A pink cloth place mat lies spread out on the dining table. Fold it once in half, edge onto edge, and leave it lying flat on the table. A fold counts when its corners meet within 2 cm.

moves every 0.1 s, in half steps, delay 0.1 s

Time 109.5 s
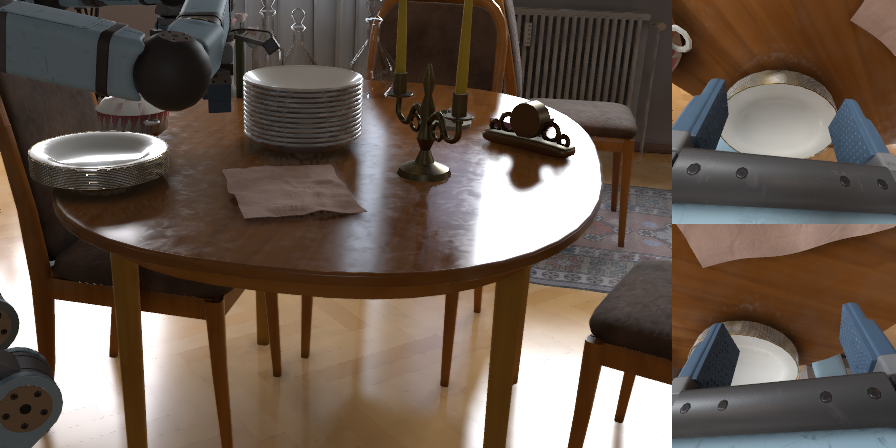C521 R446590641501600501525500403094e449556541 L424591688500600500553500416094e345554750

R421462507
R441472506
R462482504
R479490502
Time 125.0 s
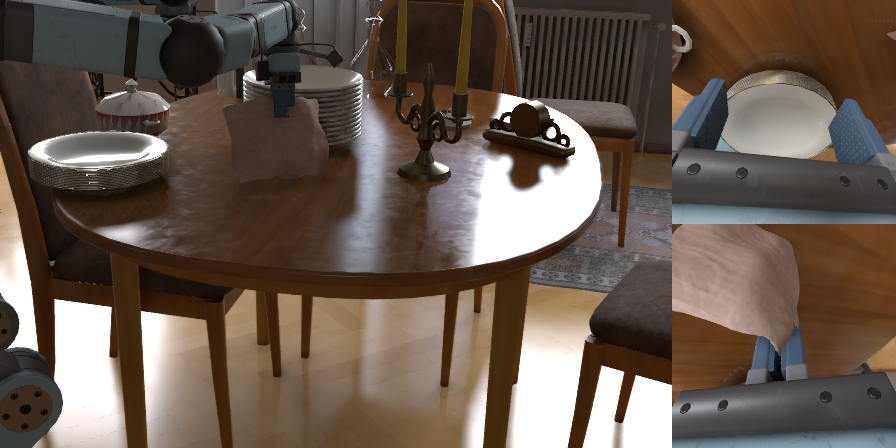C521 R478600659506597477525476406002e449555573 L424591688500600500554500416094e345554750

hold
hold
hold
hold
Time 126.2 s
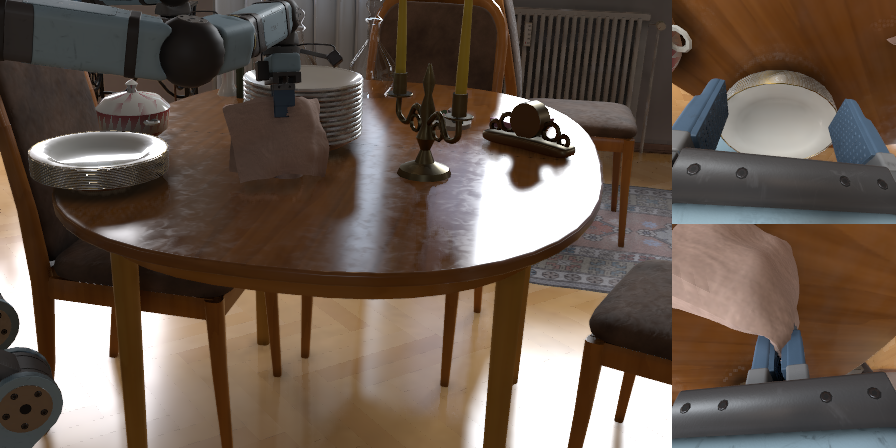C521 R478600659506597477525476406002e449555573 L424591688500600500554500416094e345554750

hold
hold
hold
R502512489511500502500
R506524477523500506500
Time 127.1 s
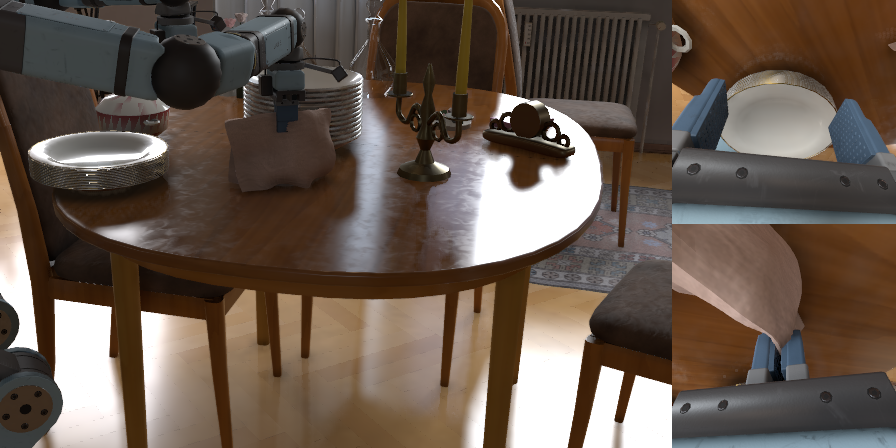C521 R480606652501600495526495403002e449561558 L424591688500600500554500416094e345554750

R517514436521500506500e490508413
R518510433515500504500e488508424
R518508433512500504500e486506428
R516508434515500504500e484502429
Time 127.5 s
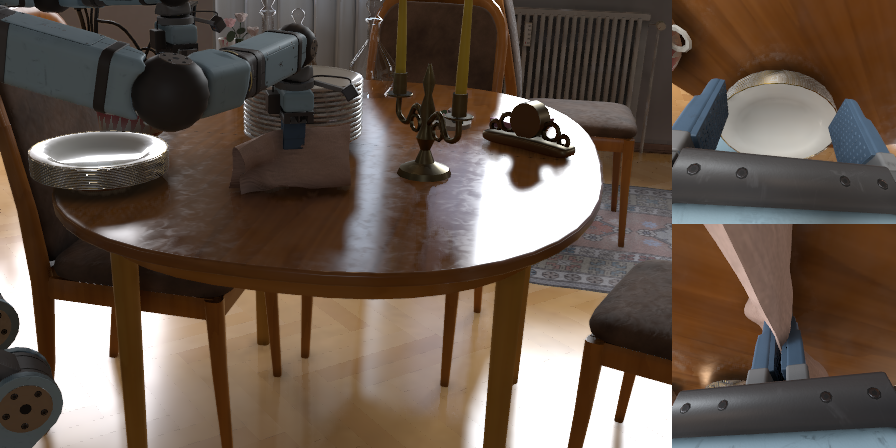C521 R483610637498599510525510404002e447564540 L424591688500600500553500416094e345554750

R517512436518500505500
R517516438521500506500
R514524442526500507500
R515530447532500508500
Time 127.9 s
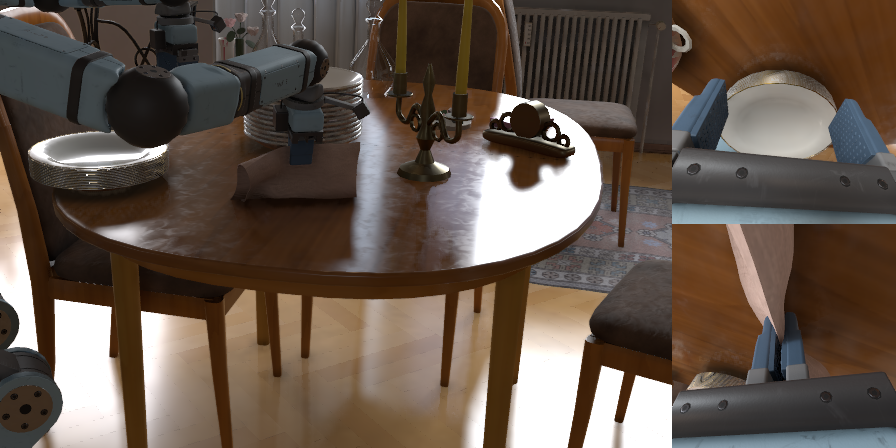C521 R487612623494597523525524406002e443565524 L424591688500600500553500416094e345554750

R513534451533500509500
R512536453533500509500
R512540456534500508500
R511540459532500508500
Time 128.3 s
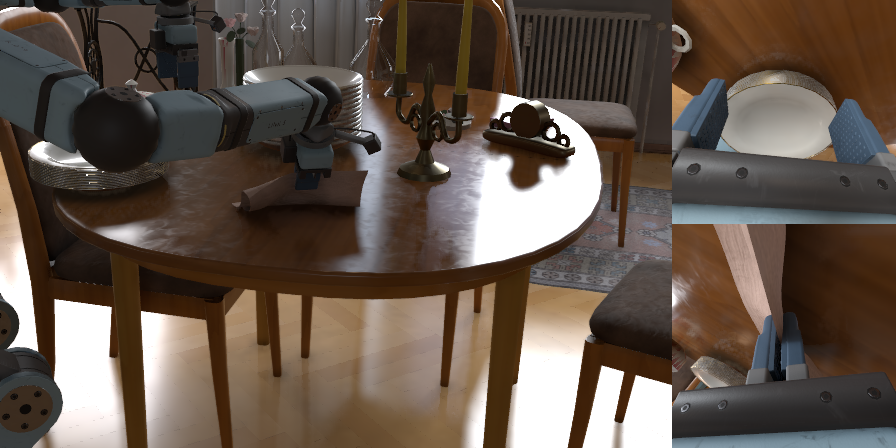C521 R490619612488588546522548415002e436569511 L424591688500600500553500416094e345554750

R510534465526500507500
R508524476521500506500
R504514488511502502500
hold
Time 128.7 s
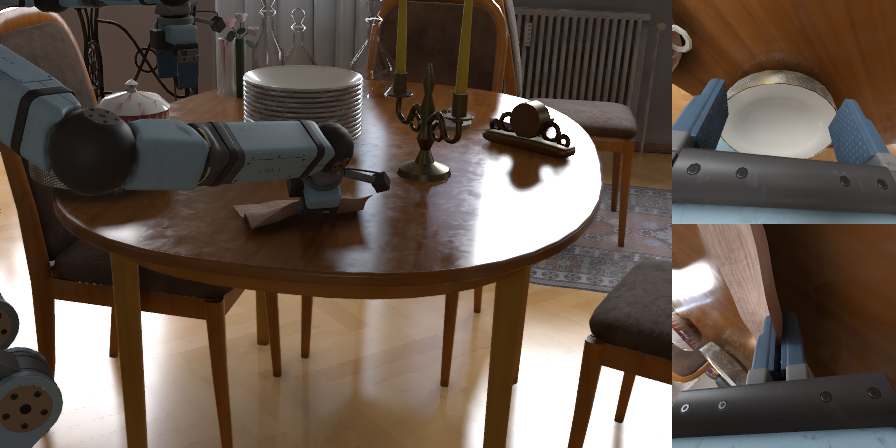C521 R492627604483575564519566427002e431574505 L424591688500600500553500416094e345554750

hold
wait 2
R499500498
R500500500500498500514
hold
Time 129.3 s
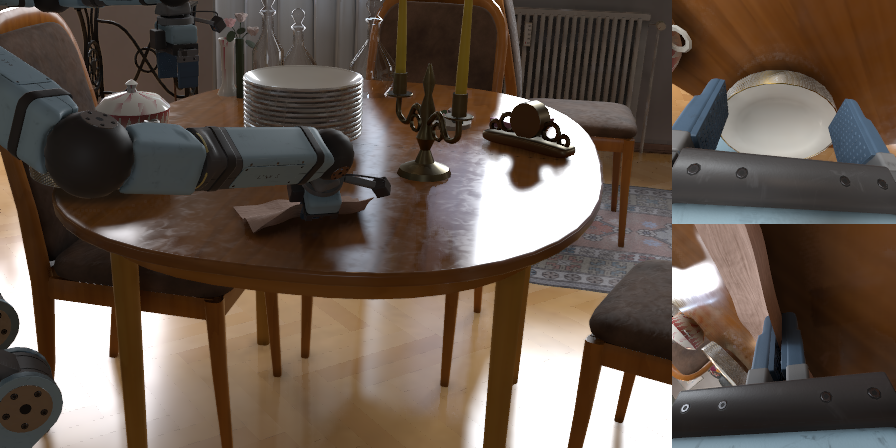C521 R492627604484575565519567428002e430574504 L424591688500600500553500416094e345554750

hold
hold
R500492493500500500504
R504480481
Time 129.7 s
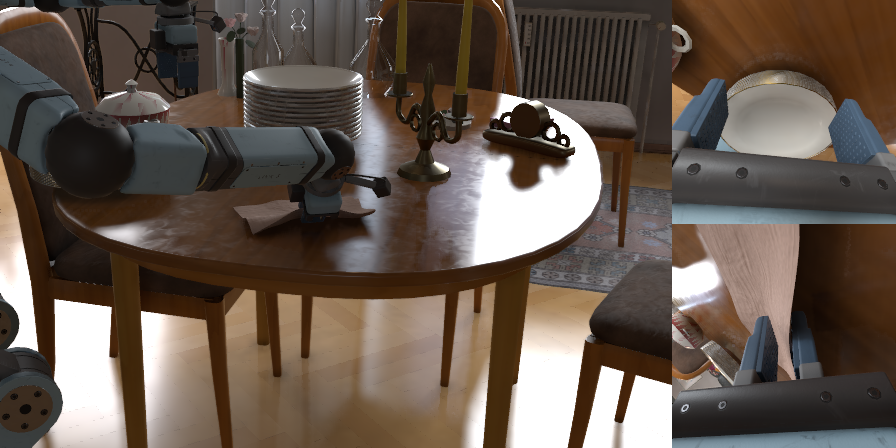C521 R493627604483575564519567428016e431574505 L424591688500600500553500416094e345554750

R506470472
R501468473e494476477
R485466481492500498513e496468476
R462460497478500496500
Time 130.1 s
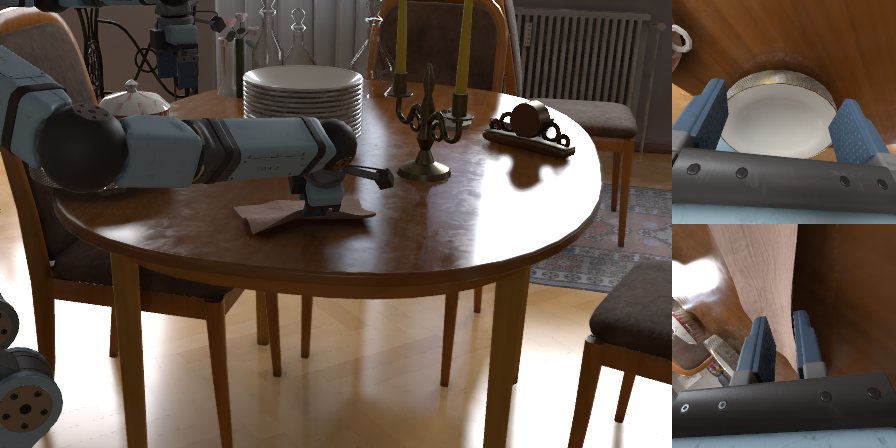C521 R493622599483575564519567428020e430571501 L424591688500600500554500416094e345554750

R445456508469500494514
R437454513467500493500
R432454517465498494514
R432454517465498494500
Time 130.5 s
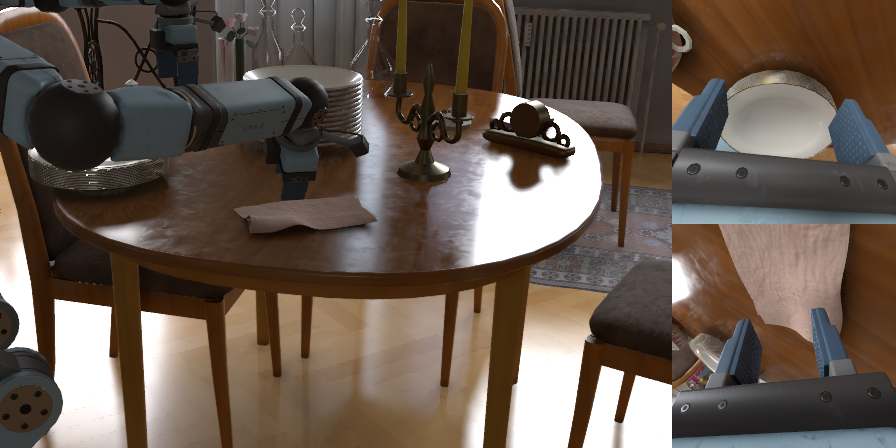C521 R482612599487587548522549416047e429563497 L424591688500600500553500416094e345554750

R431454515465500494514
R431452515467500493500
R432452517467498493512
R435452517466498496500
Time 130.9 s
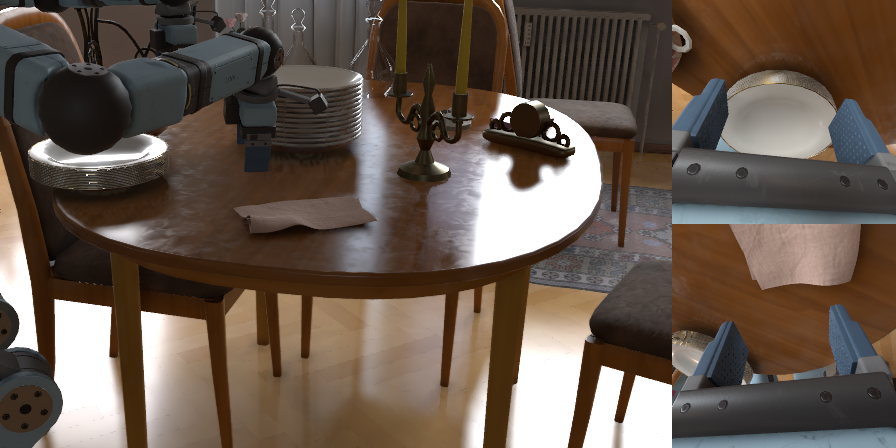C521 R467601603492597523524524406075e432559500 L424591688500600500553500416094e345554750

R445460515471498496507
R459470511479498497500
R474482505487500499500
R489494502
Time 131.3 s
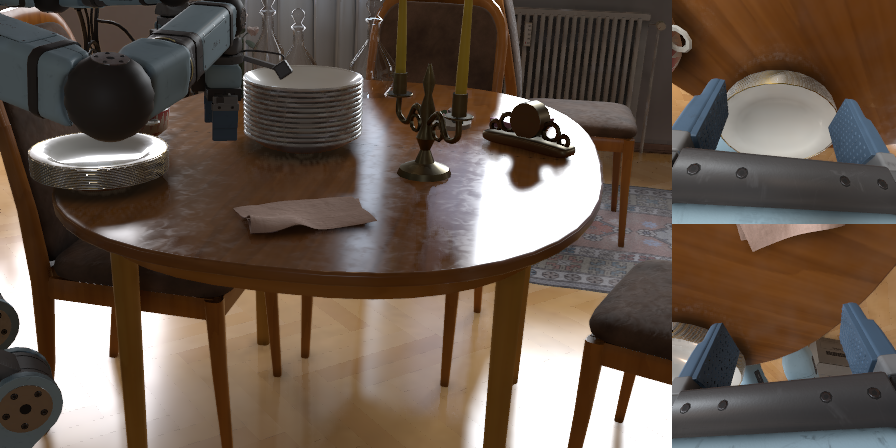C521 R454592606496600501526502403094e437557507 L424591688500600500553500416094e345554750

hold
R500500500
hold
R506508498500500500487
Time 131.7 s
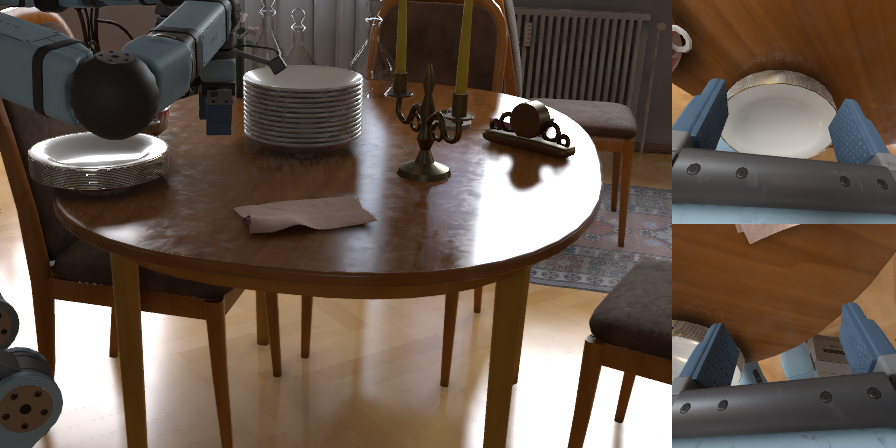C521 R453592606496600499525500403094e438557508 L424591688500600500554500416094e345554750

R518524491
R531544482502500499468e491500482
R545562475503502498500
R555574471503502498465
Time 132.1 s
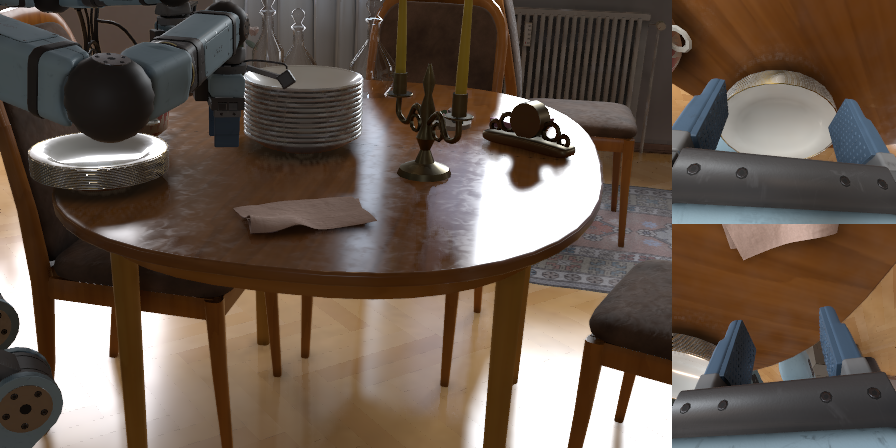C521 R458599603497600500525501403054e437558507 L424591688500600500553500416094e345555750

R557580470503502498500
R554578469503502498474
R545572475503502498500
R531564482
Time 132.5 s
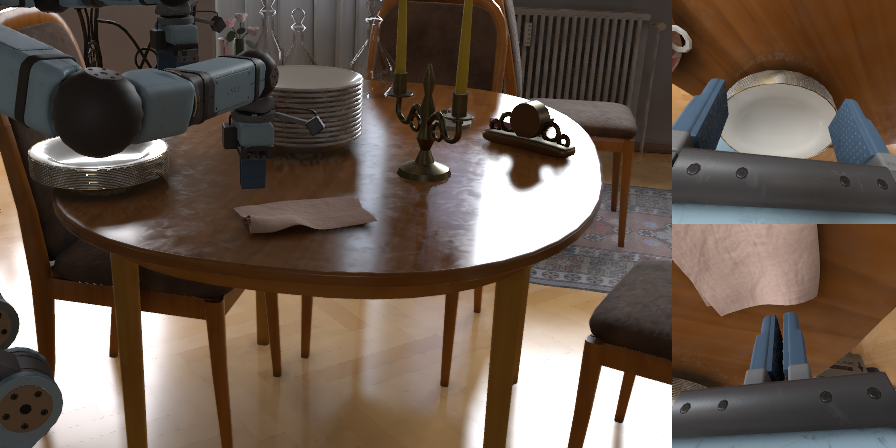C521 R470616597498600502524503403004e434561503 L424591688500600500553500416094e345555750

R516558492502500499500
R508550497
R502544499
R499530498
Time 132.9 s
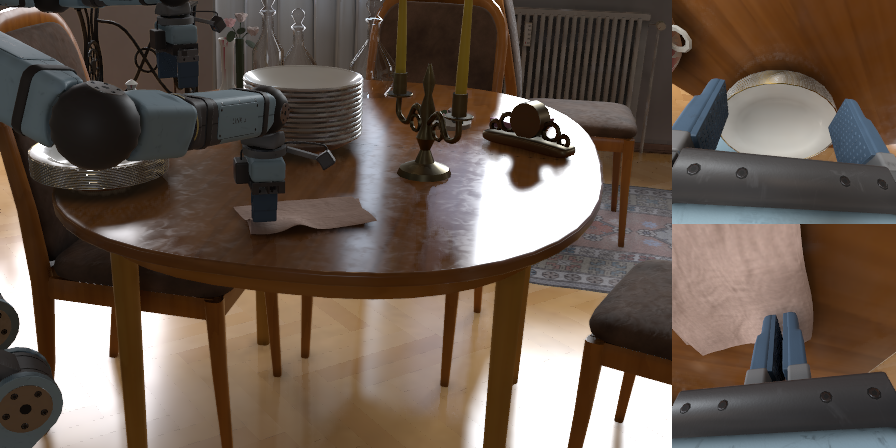C521 R474629595498600503523504403004e433565503 L424591688500600500553500416094e345555750

R498514501
hold
hold
hold
hold
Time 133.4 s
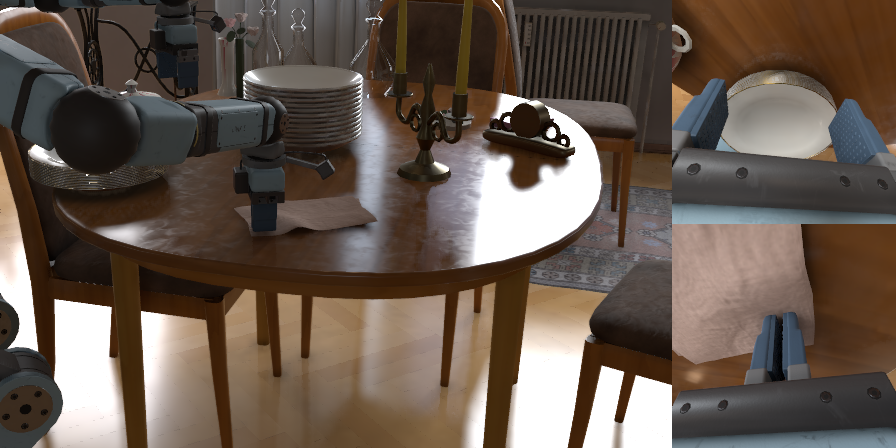C521 R474632595499600503523504403004e433567504 L424591688500600500553500416094e345555750

R500500500
R500504500499500498500
R500506500
R500508500
R499508506500500500518
R496508512
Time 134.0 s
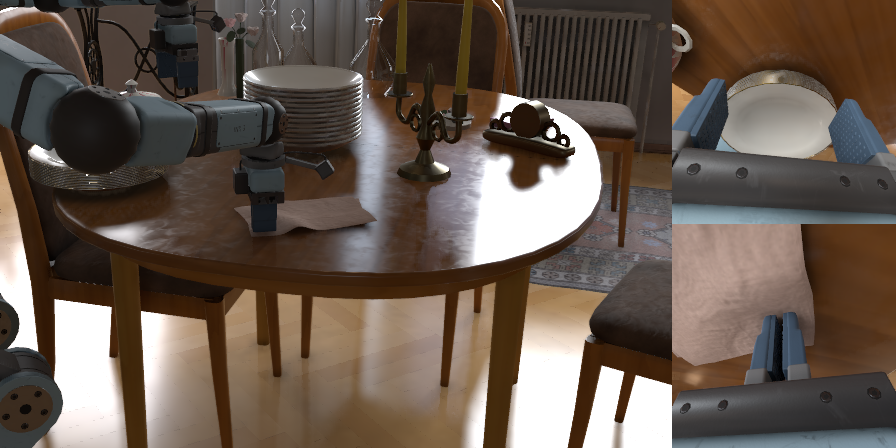C521 R474632595499600503523503403004e433567504 L423591688500600500553500416094e345554750

R495508518500500500536
R494506521
R495506518500502500531
R496508519
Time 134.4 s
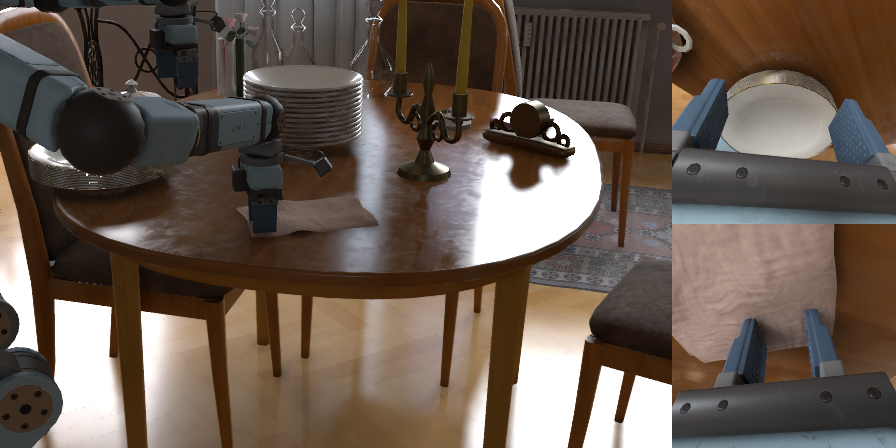C521 R473632598500600503523503403040e434568506 L423591688500600500553500416094e345555750

R496508519501500502518
R494506521
R496506519500500500518
R494506521
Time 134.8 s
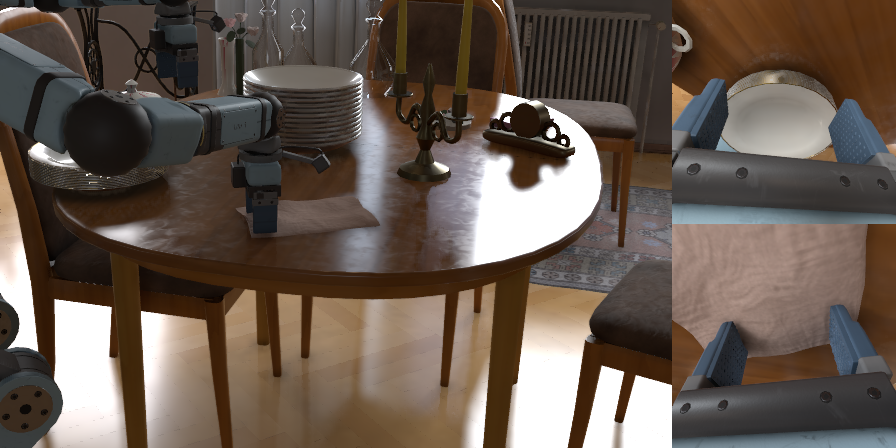C521 R472632602499600503523503403076e435569509 L423591688500600500553500416094e345555750

R497508514
hold
hold
hold
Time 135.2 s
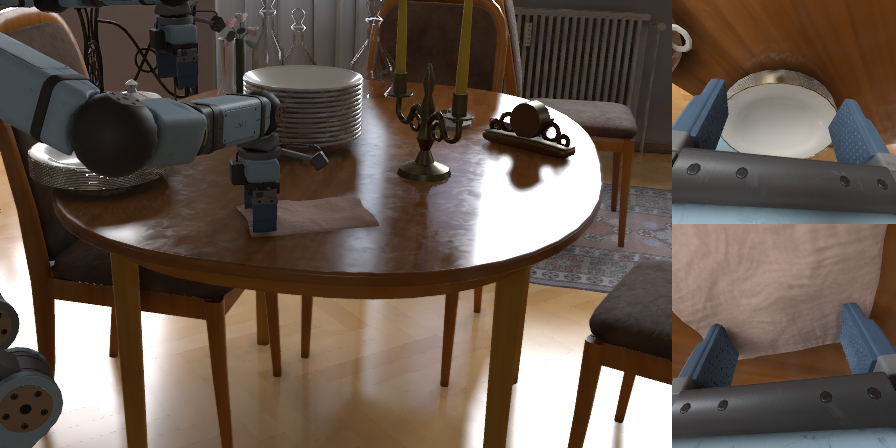C521 R471632605500600502523502403094e436570512 L424591688500600500553500416094e345555750

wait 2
R498486501
R498468501
R497448502503500501500
R491432501
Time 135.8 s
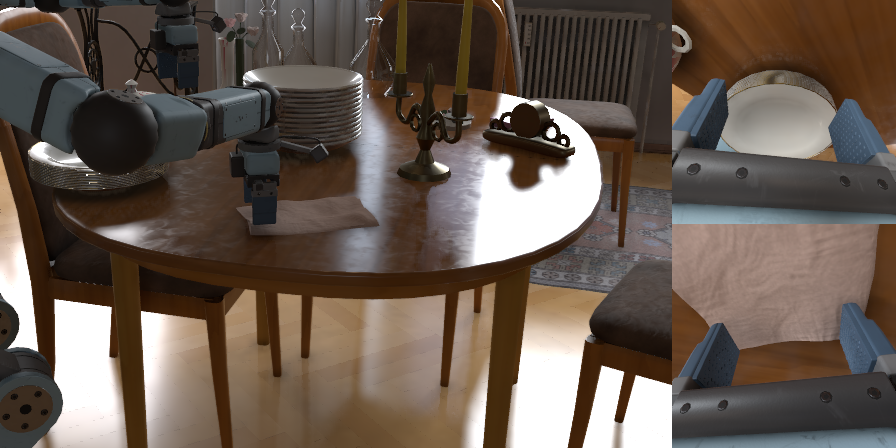C521 R471627606499600502523503403094e436569511 L424591688500600500553500416094e345555750

R478424500
R464424500497498502500
R454422499
R448424498497498502500
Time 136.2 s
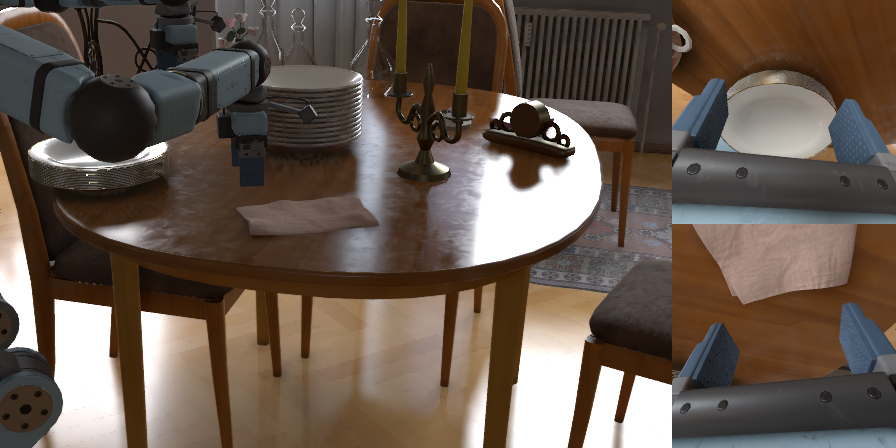C521 R465610606499600502524502403094e437564509 L424591688500600500553500416094e345555750

R448430498497498502500e503474493
R454438499497498502500e504474495
R467454501498498504500
R478470500
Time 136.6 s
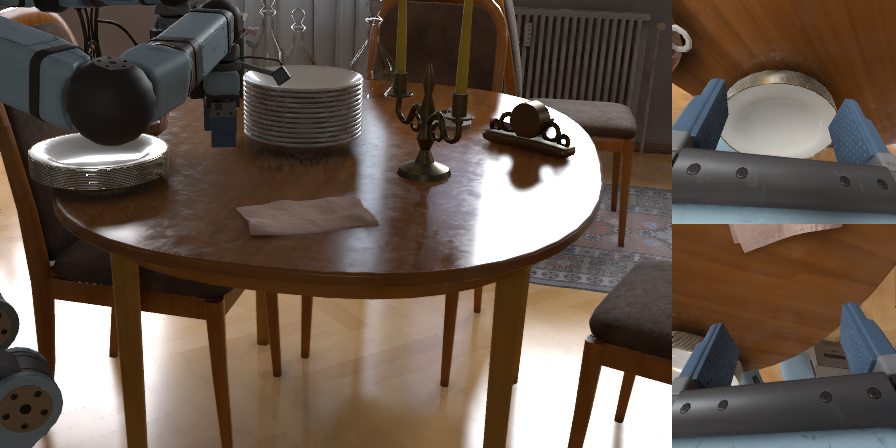C521 R454595605498600500525500403094e437559507 L424591688500600500553500416094e345554750

R490486499498500501500
hold
hold
hold
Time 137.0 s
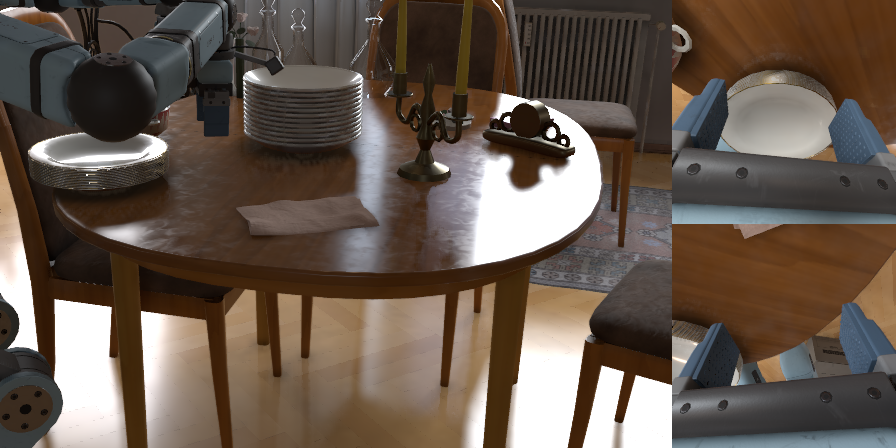C521 R452592605497600499525500403094e437558508 L424591688500600500553500416094e345555750

hold
hold
hold
hold
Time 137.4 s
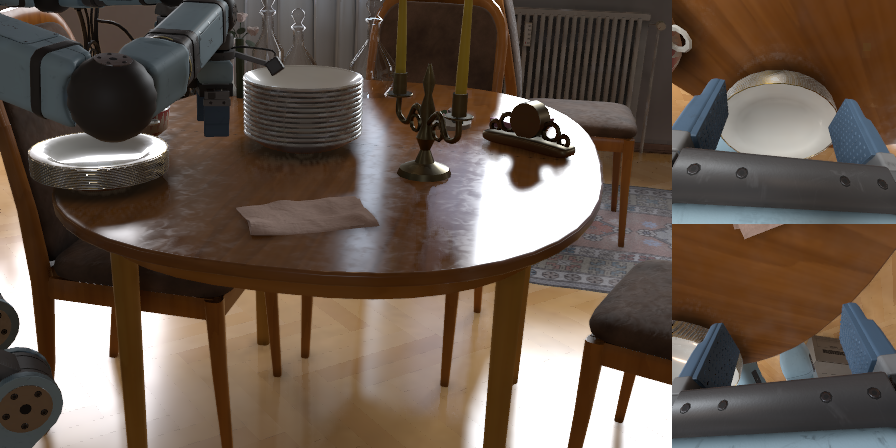C521 R452592605497600499526500403094e437558508 L424591688500600500553500416094e345555750

hold
hold
hold
hold
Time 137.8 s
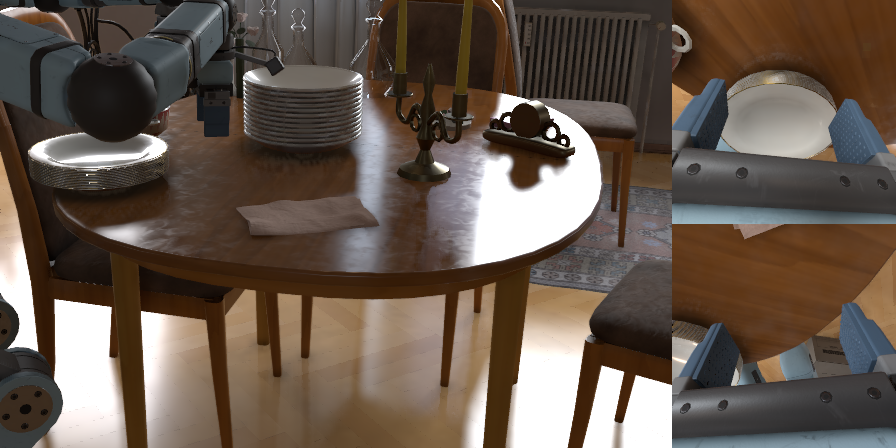C521 R452592605497600499526500403094e437558508 L424591688500600500553500416094e345555750

done
